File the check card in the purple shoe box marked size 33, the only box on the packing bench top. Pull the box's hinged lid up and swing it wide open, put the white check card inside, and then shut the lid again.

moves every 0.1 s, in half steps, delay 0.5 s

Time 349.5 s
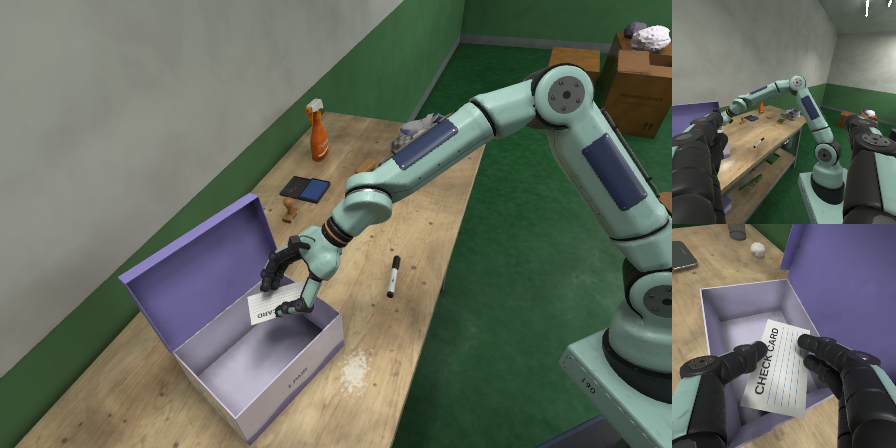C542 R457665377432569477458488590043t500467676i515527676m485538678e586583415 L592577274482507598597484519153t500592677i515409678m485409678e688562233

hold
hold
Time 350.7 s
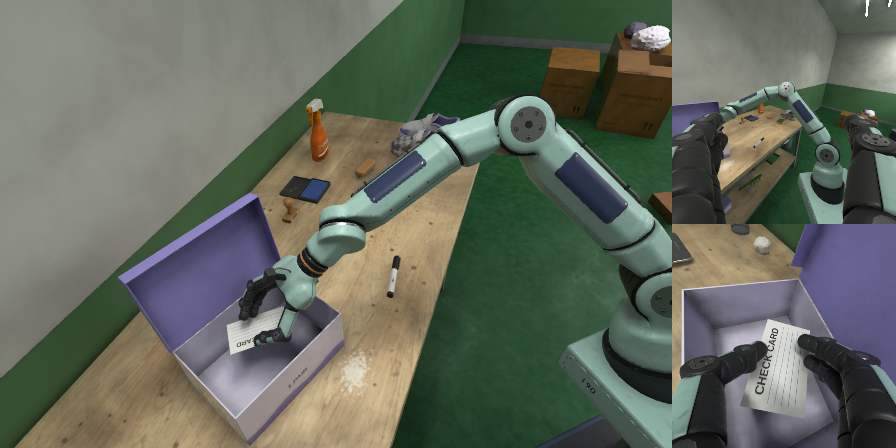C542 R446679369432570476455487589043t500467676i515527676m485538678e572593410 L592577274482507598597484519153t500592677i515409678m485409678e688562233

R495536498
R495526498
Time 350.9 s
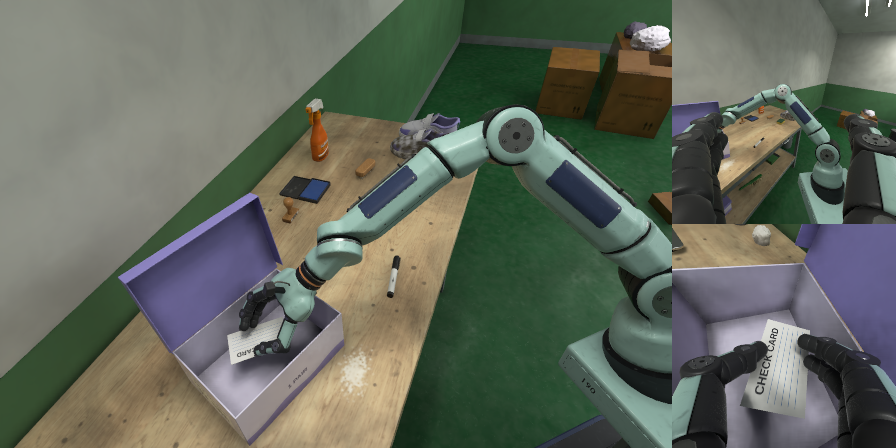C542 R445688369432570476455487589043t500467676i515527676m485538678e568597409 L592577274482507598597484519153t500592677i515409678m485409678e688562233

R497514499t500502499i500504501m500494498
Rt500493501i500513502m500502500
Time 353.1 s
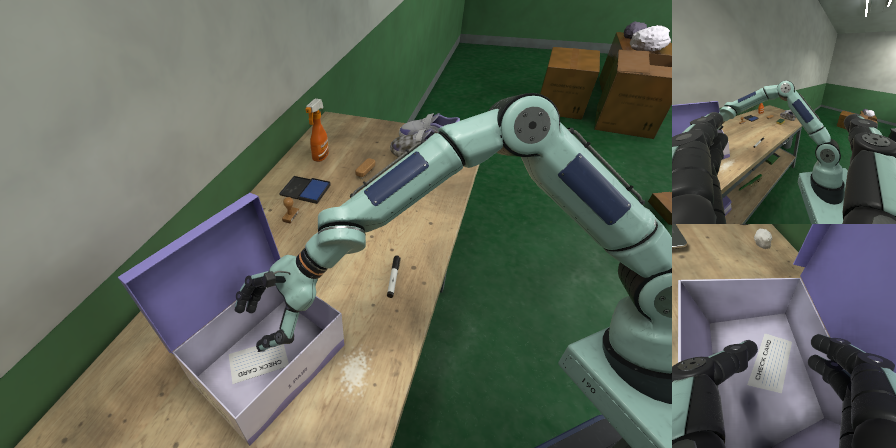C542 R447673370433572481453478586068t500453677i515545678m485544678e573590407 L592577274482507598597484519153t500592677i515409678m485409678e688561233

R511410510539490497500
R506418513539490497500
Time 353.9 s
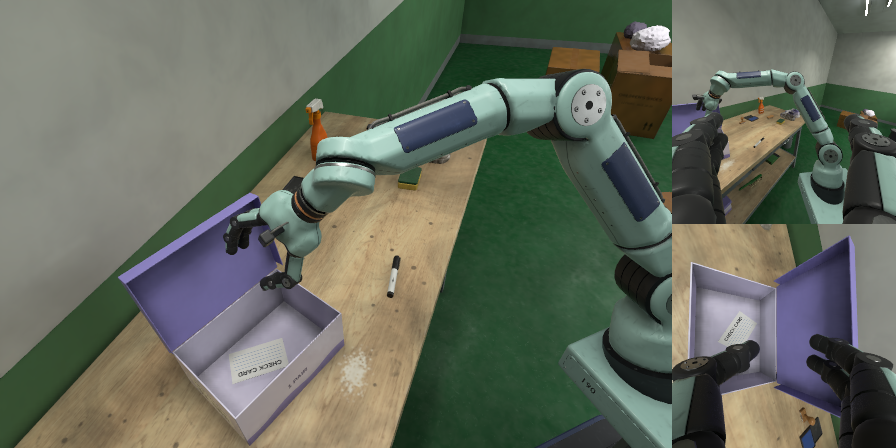C542 R453634376436576510441443556064t500456677i515543678m485543678e582577396 L592577274482507598597484519153t500592677i515409678m485409678e688562233

R437510557
R437518553
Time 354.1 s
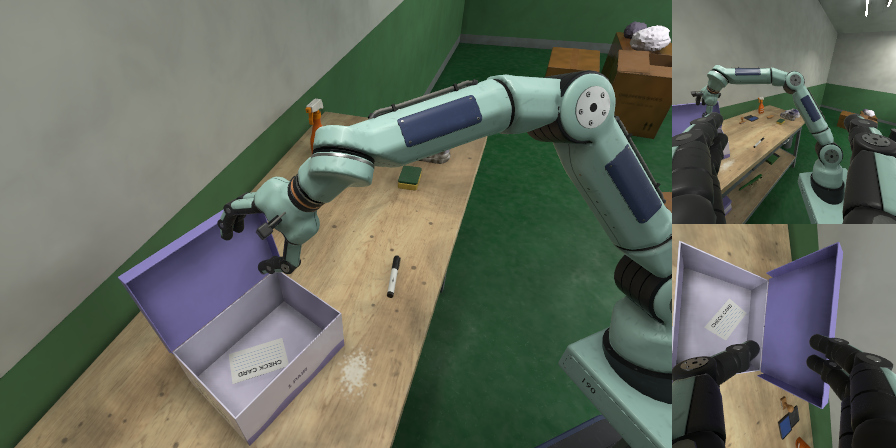C542 R452627379436574519438435545064t500456677i515543678m485543678e581577394 L592577274482507598597484519153t500592677i515409678m485409678e688562233

R448522545501500502500
R471534527
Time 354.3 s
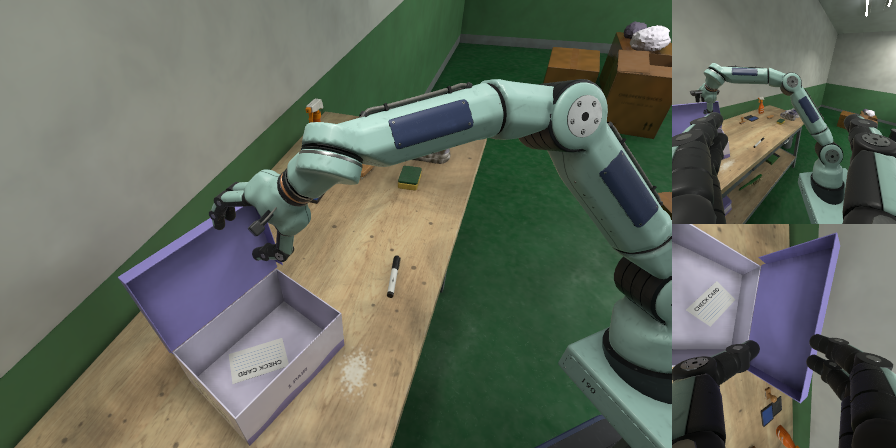C542 R448625384436573525436432535064t500456677i515543678m485543678e578580391 L592577274482507598597484519153t500592677i515409678m485409678e688562233

R491544509
R503548496
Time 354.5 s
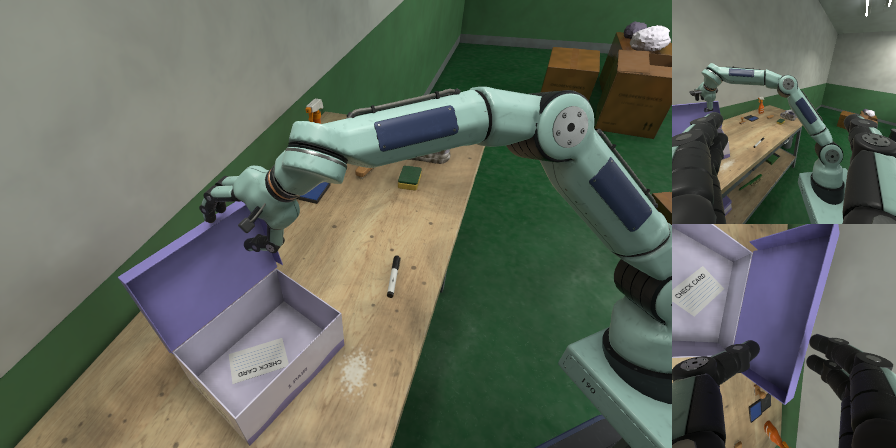C542 R443625390436571529435430530064t500456677i515543678m485543678e573583390 L592577274482507598597484519153t500592677i515409678m485409678e688562233

R506540495e509494518
R505524496
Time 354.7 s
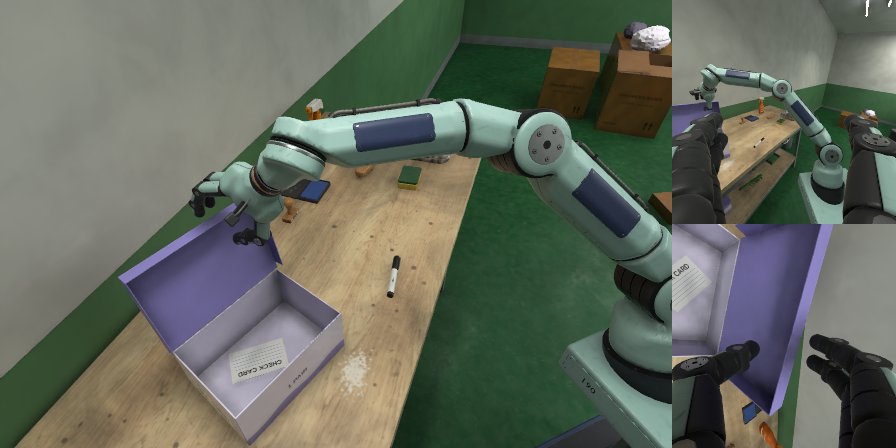C542 R436627395437572529435430530064t500456677i515543678m485543678e567590389 L592577274482507598597484519153t500592677i515409678m485409678e688562233

hold
hold
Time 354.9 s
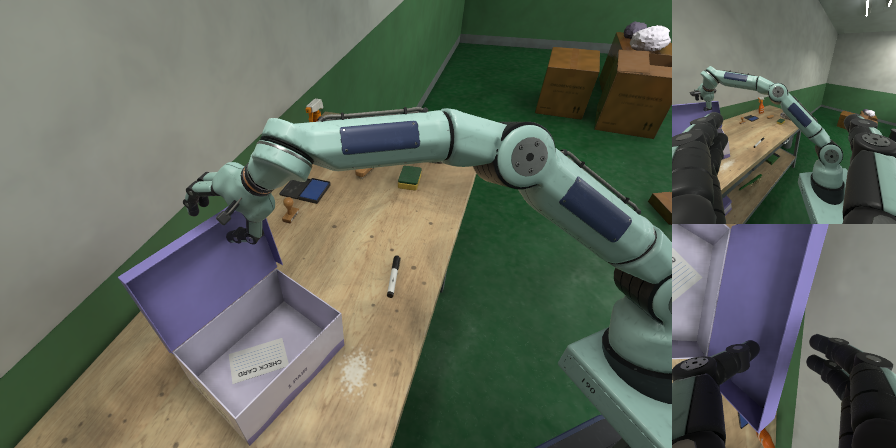C542 R432631399437571529435430530064t500456677i515543678m485543678e563593389 L592577274482507598597484519153t500592677i515409678m485409678e688562233

hold
hold
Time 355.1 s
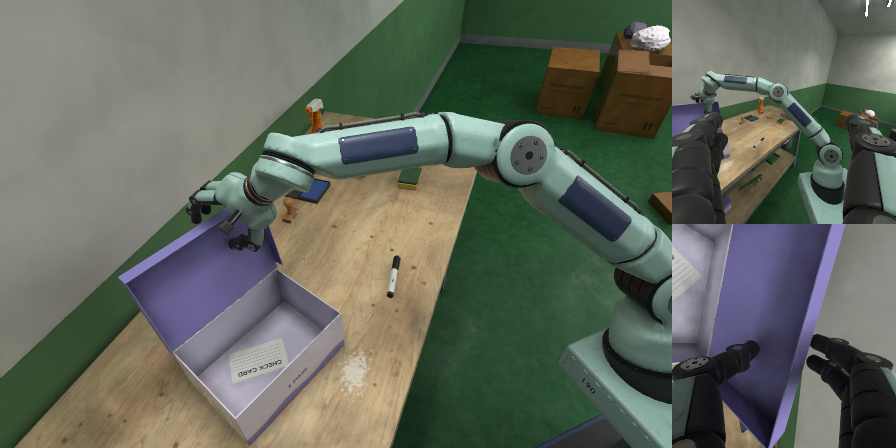C542 R432636399436571530435430530064t500456677i515543678m485543678e564593391 L592577274482507598597484519153t500592677i515409678m485409678e688562233

R511496490
R524492480t500501500i500499500m500499500
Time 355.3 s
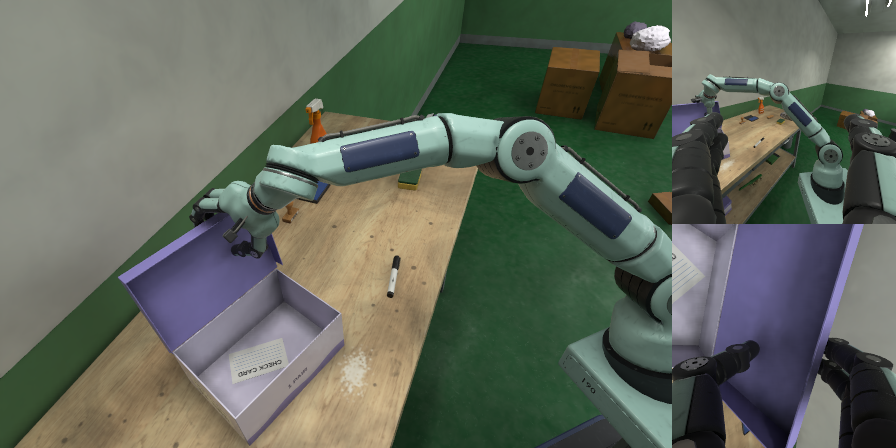C542 R433639398436571530436429530064t500456677i515543678m485543678e565593392 L592577274482507598597484519153t500592677i515409678m485409678e688561233

R539486466498500496500t500503500i500498500m500497500
R550486456496502491500t500502500i500499500m500498500
R559486447493502486500t500502500i500498500
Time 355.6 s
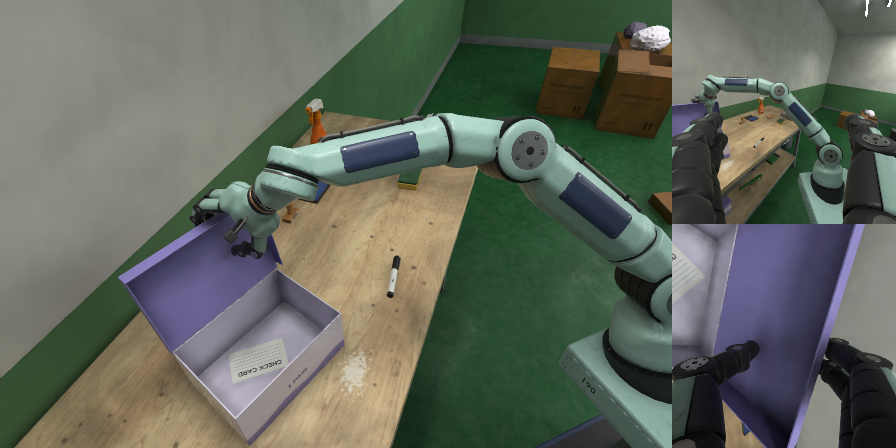C542 R433639398436571530436429530064t500456677i515543678m485543678e565593392 L592577274482507598597484519153t500592677i515409678m485409678e688561233

R563488443492502484500t500505499i500495499m500496499
R566494439492504484500t500502500i500497500m500498500
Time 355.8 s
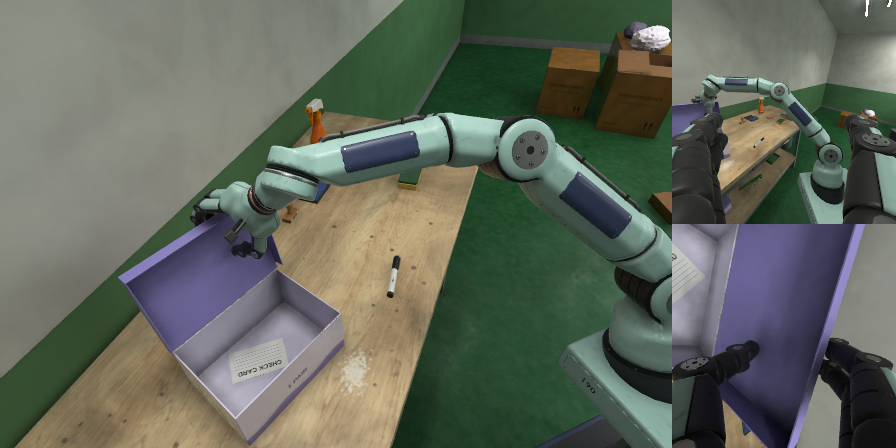C542 R433639397436571530436430530064t500456677i515543678m485543678e565592392 L592577274482507598597484519153t500592677i515409678m485409678e688561233

R565502437493504486500t500503500i500498500m500497500
R556516431499504494500t500499500m500500501
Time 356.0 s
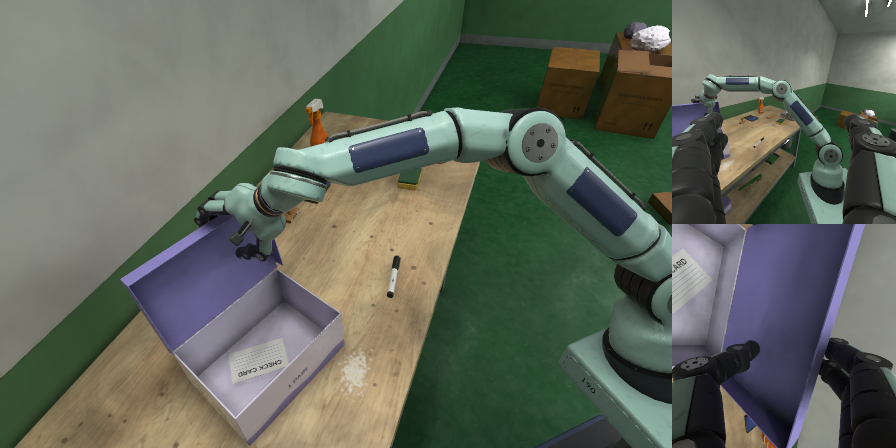C542 R437637394436571529435430530062t500457677i515542678m485542678e568589392 L592577274482507598597484519153t500592677i515409678m485409678e688561233

R548530428504504503500m500501500
R548544434505504511500m500501500
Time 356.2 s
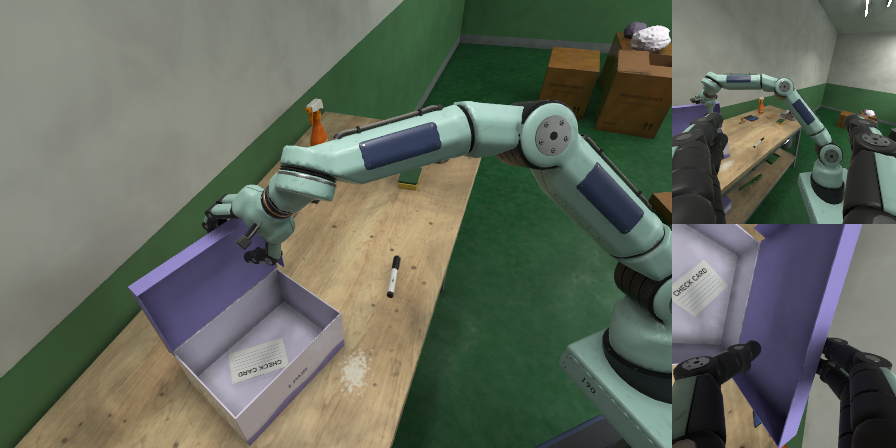C542 R443636389440575528432434532061t500458677i515542678m485541678e571585391 L592577274482507598597484519153t500592677i515409678m485409678e688561233

R553556448506504513500e527480496
R551566458509502514500e516488497
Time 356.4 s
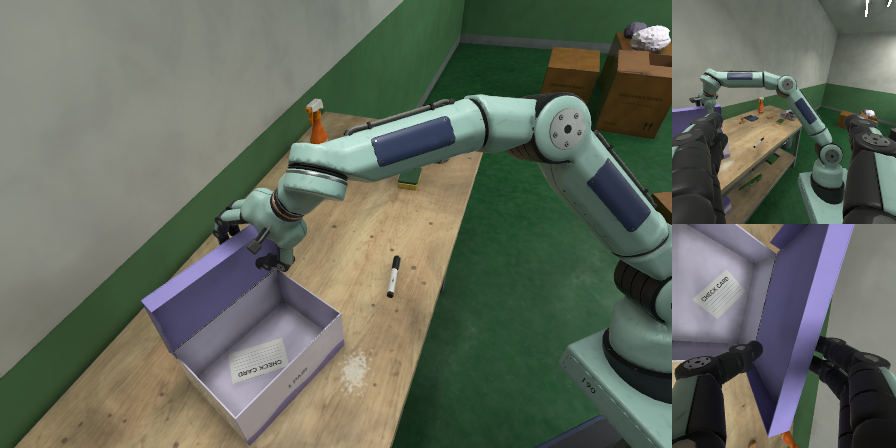C542 R450635382444579527429438534055t500461676i515539678m485539678e574582390 L592577274482507598597484519153t500592677i515409678m485409678e688561233

R543574466509502514500
R534580470506502513500
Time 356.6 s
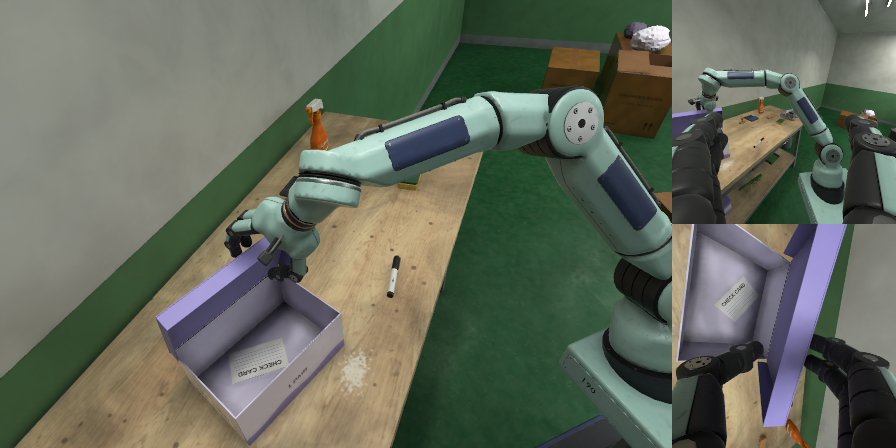C542 R457637375446580527428440536054t500461677i515539678m485538678e577579388 L592577274482507598597484519153t500592677i515409678m485409678e688561233

R528582475506504513500
R523580482505504511500
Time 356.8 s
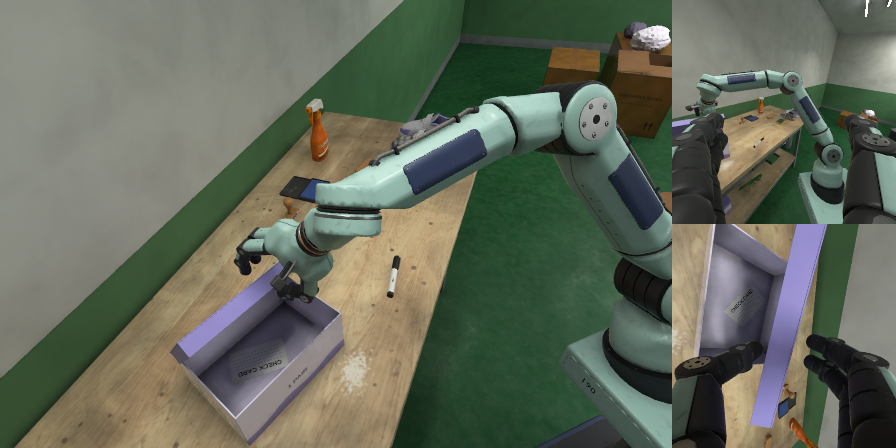C542 R461641368444577529431437536056t500460676i515538678m485539678e580577387 L592577274482507598597484519153t500592677i515409678m485409678e688561233

R518574487505502511500
R514566491506502508500
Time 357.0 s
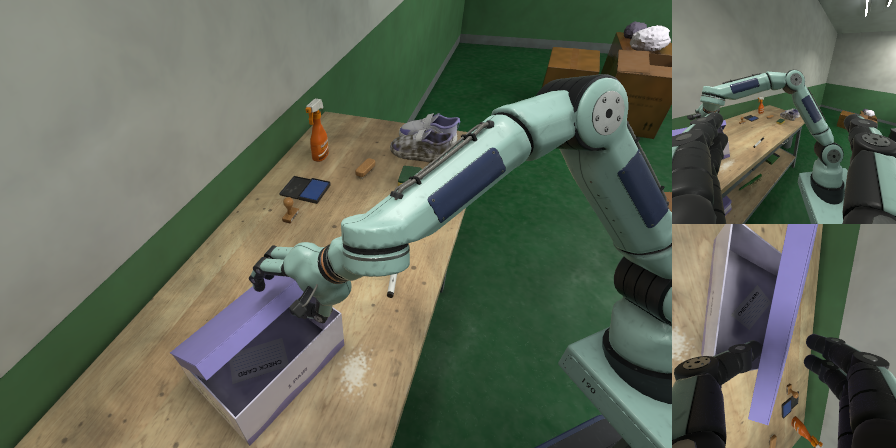C542 R467648364440573532435432534056t500460676i515538678m485539678e582575386 L592577274482507598597484519153t500592677i515409678m485409678e688562233

R510558493506502508500
R508548494503502507500
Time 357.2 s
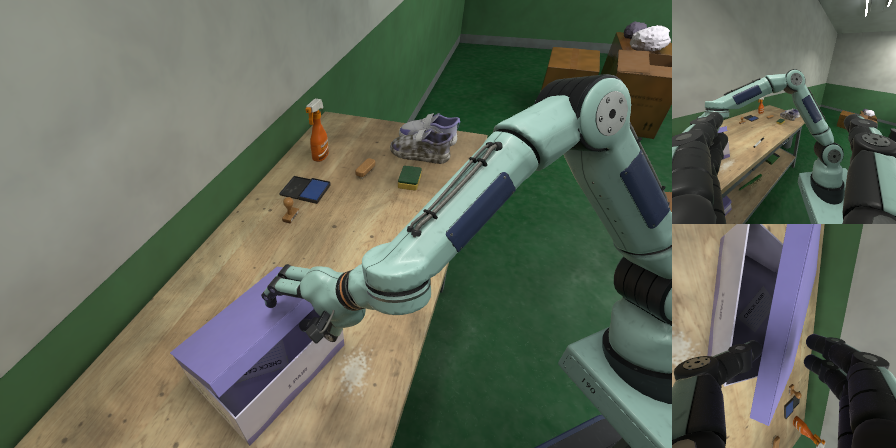C542 R471656361437569534439428533056t500460676i515538678m485539678e582575385 L592577274482507598597484519153t500592677i515409678m485409678e688562233

R508538494503500505500
R505520497
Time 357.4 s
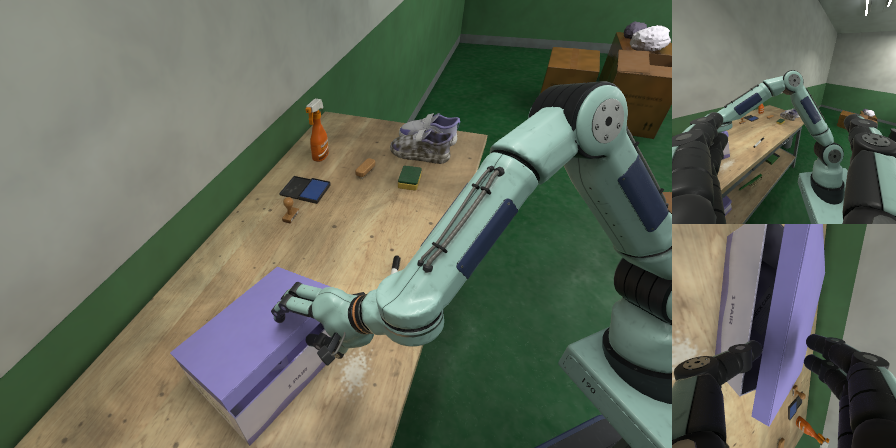C542 R473664358434566537443425532056t500460676i515538678m485539678e580576382 L592577274482507598597484519153t500592677i515409678m485409678e688562233

hold
hold
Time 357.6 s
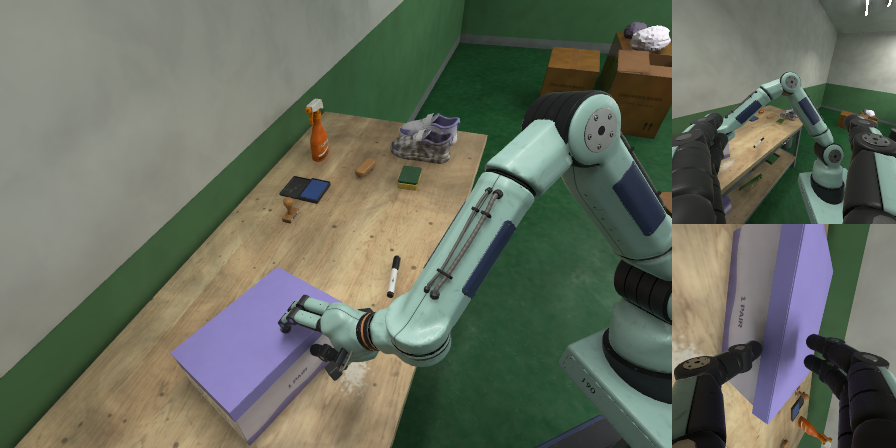C542 R474672358432562539446422531056t500460676i515538678m485539678e577578380 L592577274482507598597484519153t500592677i515409678m485409678e688562233

R514504489
R529506477t500498500i500502500m500502500
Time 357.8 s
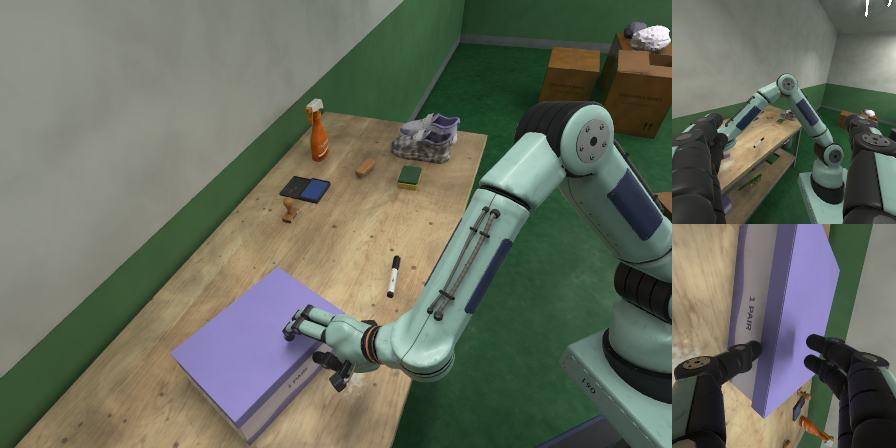C542 R475677357431560540448420530056t500460676i515538678m485539678e574580377 L592577274482507598597484519153t500592677i515409678m485409678e688562233

R541496465499500498500t500495500i500506500m500505500
R545478460497502495500t500491500i500509500m500508500
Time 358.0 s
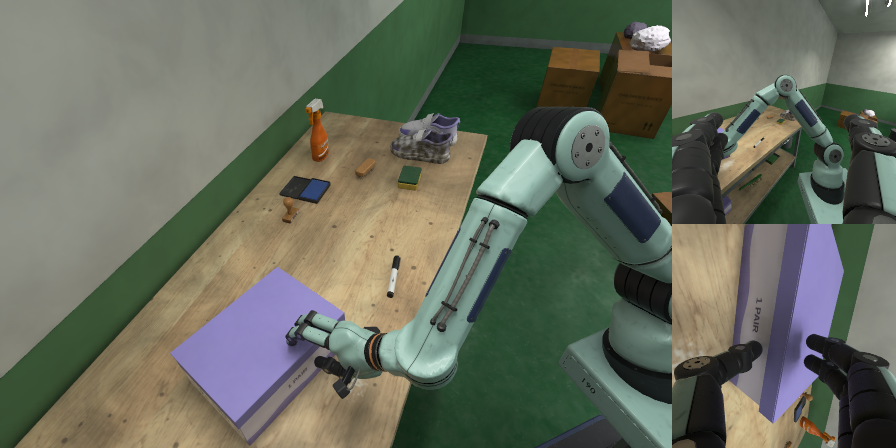C542 R476680357430559540449419529056t500460676i515538678m485539678e573581376 L592577274482507598597484519153t500592677i515409678m485409678e688562233

R552454455495502489500t500489500i500511500m500510500
R554436452494500487500t500489500i500511500m500511500
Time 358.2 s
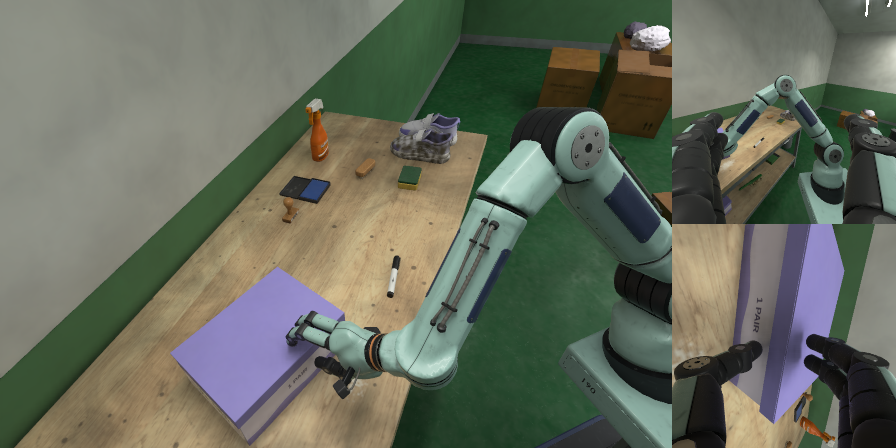C542 R476680357430559540449419529056t500460676i515538678m485539678e573581376 L592577274482507598597484519153t500592677i515409678m485409678e688562233

R553426450492500488500t500489500i500512500m500512500
R549430454492502488500t500489500i500512500m500512500
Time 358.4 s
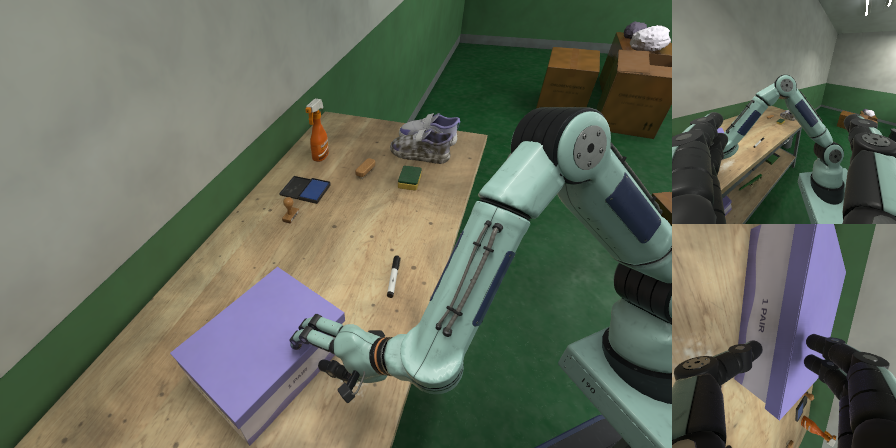C542 R479680354430559540449419529057t500460676i515539678m485539678e573581375 L592577274482507598597484519153t500592677i515409678m485409678e688562233

R539444466495502489500t500489500i500512500m500512500
R528462475496500491500t500489500i500511500m500512500
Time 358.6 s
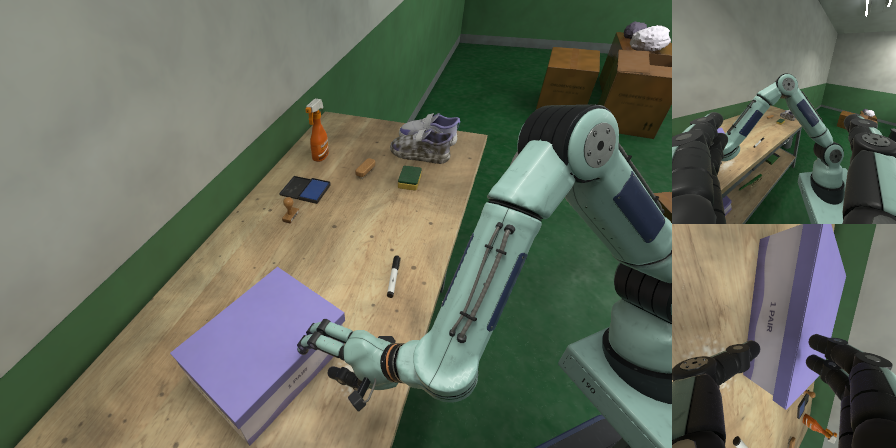C542 R484678350431560540448420530065t500455676i515543678m485543678e576579374 L592577274482507598597484519153t500592677i515409678m485409678e688562233

R514482487t500490500i500509500m500510500
R503494496i500506500
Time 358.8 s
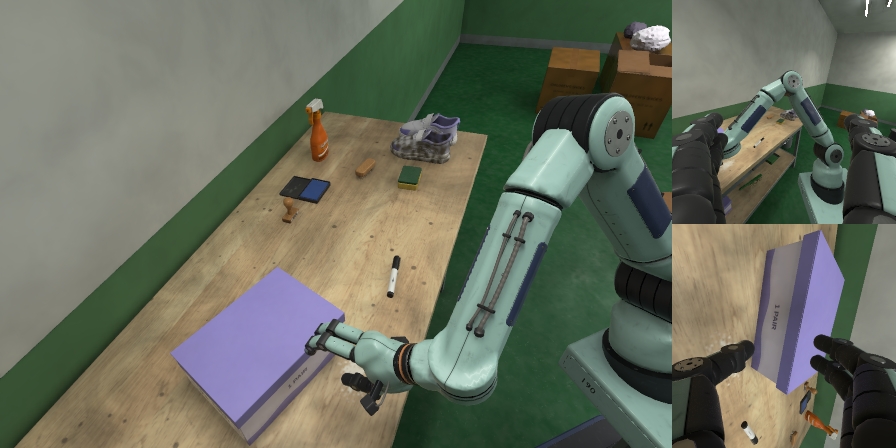C542 R489672345433564538445423532079t500448676i515550678m485550678e580575375 L592577274482507598597484519153t500592677i515409678m485409678e688562233

hold
hold
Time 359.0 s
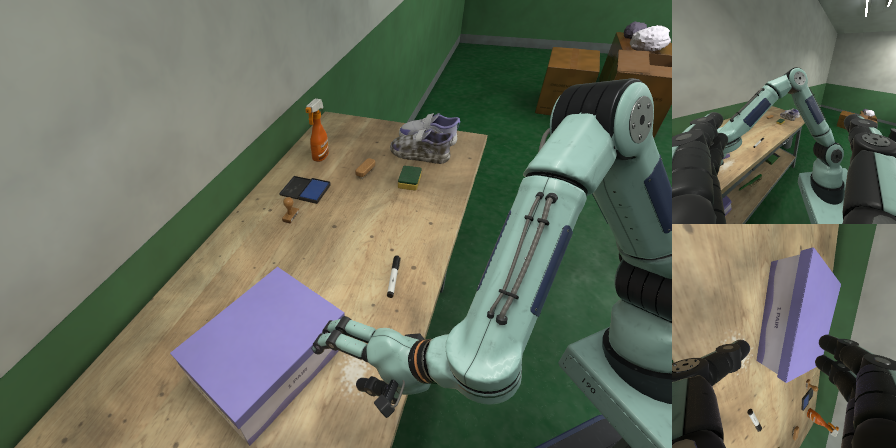C542 R495665340436568537442426534093t500441676i515557678m485557678e585572376 L592577274482507598597484519153t500592677i515409678m485409678e688562233

hold
hold
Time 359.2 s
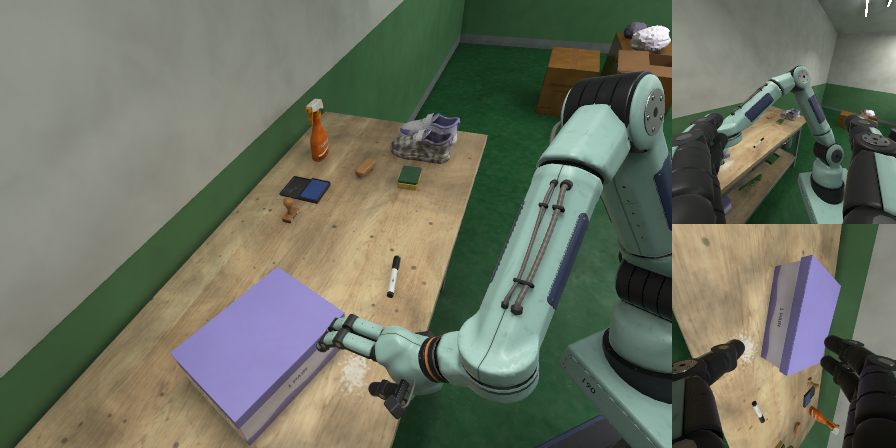C542 R498660337438570536439429535108t500434677i515565678m485564679e588570376 L592577274482507598597484519153t500592677i515409678m485409678e688562233

hold
hold
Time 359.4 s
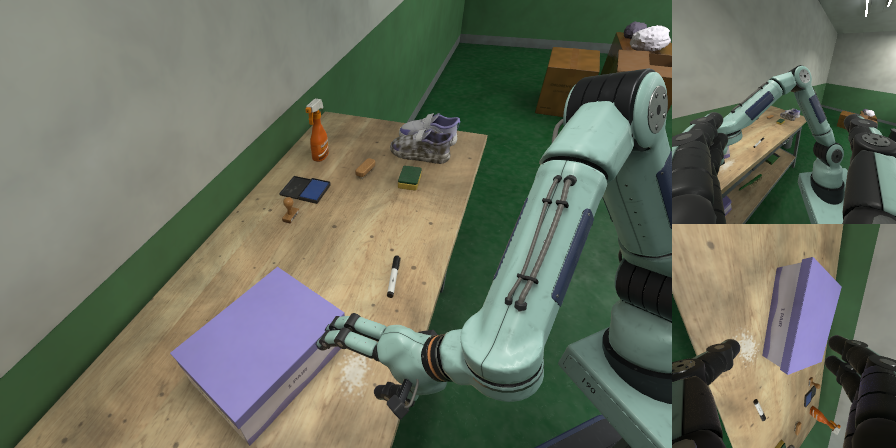C542 R499660337439571535439429535118t500429677i515569678m485570679e588570376 L592577274482507598597484519153t500592677i515409678m485409678e688562233

hold
hold
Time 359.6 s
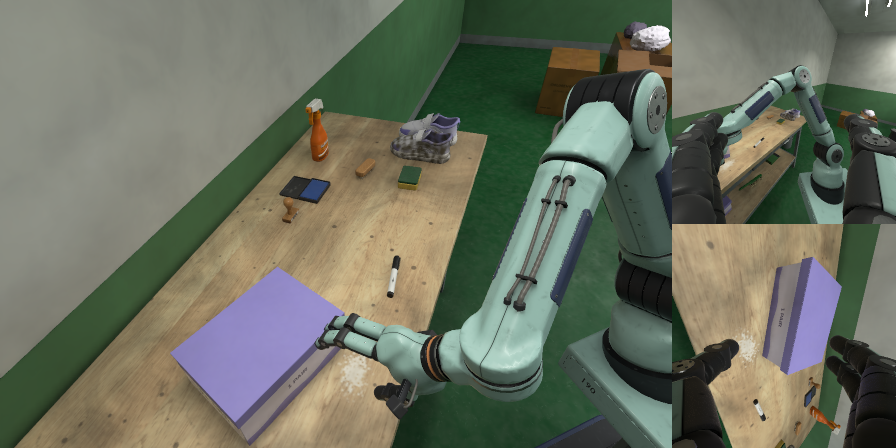C542 R499660337439571535439429536119t500428677i515570678m485570679e588570376 L592577274482507598597484519153t500592677i515409678m485409678e688562233

hold
hold
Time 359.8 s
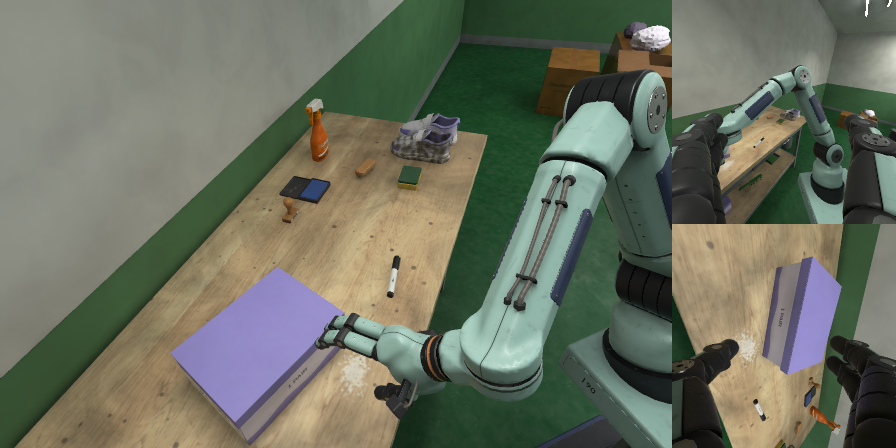C542 R499660337439571535439429536120t500428677i515570678m485570679e588570376 L592577274482507598597484519153t500592677i515409678m485409678e688562233

hold
hold
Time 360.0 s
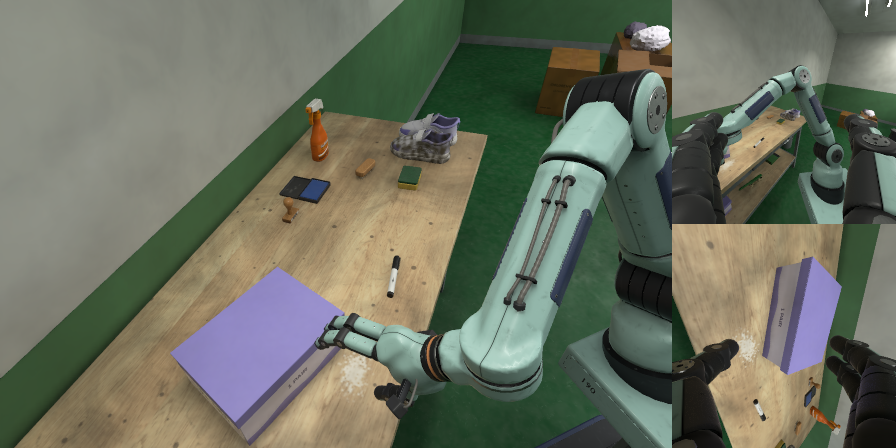C542 R499660337439571535439429536120t500428677i515570678m485570679e588570376 L592577274482507598597484519153t500592677i515409678m485409678e688562233

hold
hold
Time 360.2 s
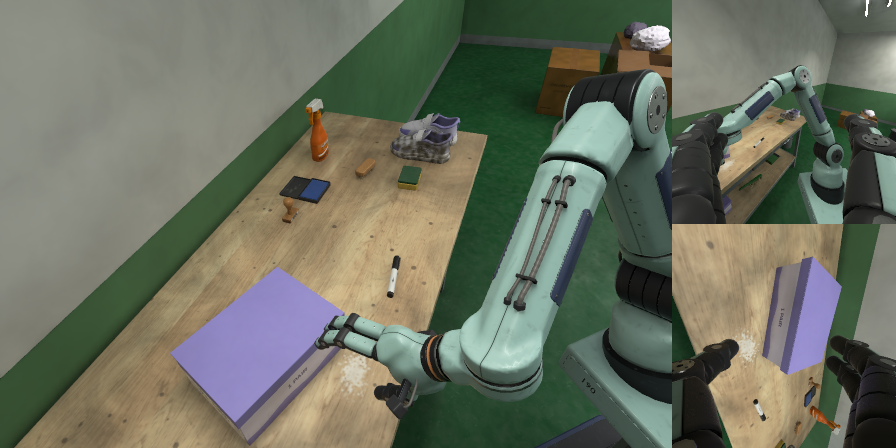C542 R499660337439571535439429536120t500428677i515570678m485570679e588570376 L592577274482507598597484519153t500592677i515409678m485409678e688562233

done
